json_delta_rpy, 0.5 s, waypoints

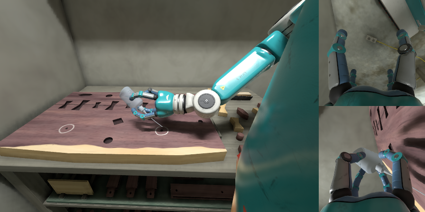R 419 -320 918, 92 36 -14, -38 78 -50, 38, tips 0 -28 123, 29 0 123, 0 23 122, -30 0 122. L 44 375 464, 0 0 -100, 0 -100 0, 126, tips 0 73 123, 73 0 123, 0 -73 123, -73 0 123. Base. Head -52 30. Camera 131 -71 1126, 53 -68 -50, -79 -61 0

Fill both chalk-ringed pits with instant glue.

{"right": {"position": {"x": 0.9, "y": 4.0, "z": -7.3}, "grip": 0.18, "thumb": {"thumb_x": 0.0, "thumb_y": 5.9, "thumb_z": -1.9}, "index": {"index_x": -7.0, "index_y": 0.0, "index_z": -1.0}, "middle": {"middle_x": -1.0, "middle_y": -6.0, "middle_z": -1.0}, "ring": {"ring_x": 7.8, "ring_y": 0.0, "ring_z": -2.0}}}
